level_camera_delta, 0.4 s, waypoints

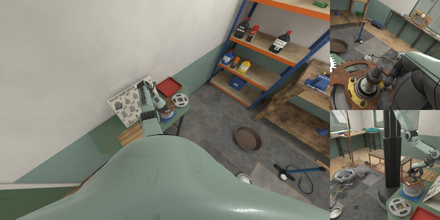R -17 832 538, 15 99 6, 76 -8 -64, 5, tips 23 39 129, 24 74 131, 8 52 87, -13 48 77. Base. Head -3 58. Camera 973, 0 85 53, 100 0 0

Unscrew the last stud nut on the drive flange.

R499501500499518501499t500501500i500500500m500500502r500501502 B500500500
